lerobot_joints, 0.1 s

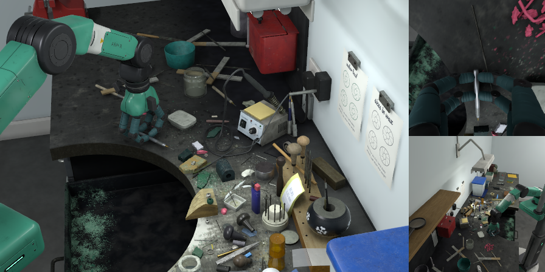R joints -94 64 61 0 55 10, 15 635 5, 0 1 -100, 11 99 1, 3, tips 18 -10 129, 18 9 129, -18 9 129, -18 -10 130. Torso joints 887. Camera 911 -319 933, -48 65 -58, 82 57 -4
{"j1.pos": -94.0, "j2.pos": 63.5, "j3.pos": 60.8, "j4.pos": 0.1, "j5.pos": 55.2, "j6.pos": 10.2, "grip.pos": 3, "thumb_x.pos": 18.4, "thumb_y.pos": -10.3, "thumb_z.pos": 129.3, "index_x.pos": 18.4, "index_y.pos": 9.2, "index_z.pos": 129.1, "middle_x.pos": -18.4, "middle_y.pos": 9.4, "middle_z.pos": 129.5, "ring_x.pos": -18.4, "ring_y.pos": -9.9, "ring_z.pos": 129.8, "t1.pos": 886.5}

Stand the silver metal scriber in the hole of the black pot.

{"j1.pos": -93.0, "j2.pos": 57.5, "j3.pos": 67.2, "j4.pos": -0.1, "j5.pos": 52.5, "j6.pos": 12.8, "grip.pos": 0, "thumb_x.pos": 18.4, "thumb_y.pos": -6.2, "thumb_z.pos": 127.0, "index_x.pos": 18.4, "index_y.pos": 2.4, "index_z.pos": 125.6, "middle_x.pos": -18.4, "middle_y.pos": 1.6, "middle_z.pos": 125.0, "ring_x.pos": -18.4, "ring_y.pos": -0.9, "ring_z.pos": 124.8, "t1.pos": 886.7}
